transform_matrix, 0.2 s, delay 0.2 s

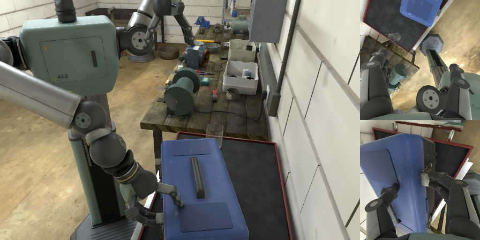R 651 132 1126, 15 43 -89, -28 -85 -46, 63, tips 0 -54 145, 23 26 146, 0 26 146, -23 47 147. L 289 291 1455, 0 0 -100, 0 -100 0, 126, tips 0 76 145, 23 -74 147, 0 -74 147, -23 -74 147. Camera 1087 12 1687, -79 31 -53, 37 93 0
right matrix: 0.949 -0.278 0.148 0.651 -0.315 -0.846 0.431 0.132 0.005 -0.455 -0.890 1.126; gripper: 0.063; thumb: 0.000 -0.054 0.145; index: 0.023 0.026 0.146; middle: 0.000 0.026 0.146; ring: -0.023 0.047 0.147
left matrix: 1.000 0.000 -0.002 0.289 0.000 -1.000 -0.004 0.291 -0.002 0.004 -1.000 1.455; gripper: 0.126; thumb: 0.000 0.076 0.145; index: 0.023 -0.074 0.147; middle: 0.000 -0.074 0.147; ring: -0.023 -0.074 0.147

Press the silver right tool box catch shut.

right matrix: 0.932 -0.324 0.160 0.628 -0.362 -0.838 0.408 0.150 0.002 -0.438 -0.899 1.117; gripper: 0.065; thumb: 0.000 -0.056 0.145; index: 0.023 0.027 0.146; middle: 0.000 0.027 0.146
left matrix: 1.000 0.000 -0.001 0.290 0.000 -1.000 -0.004 0.291 -0.001 0.004 -1.000 1.455
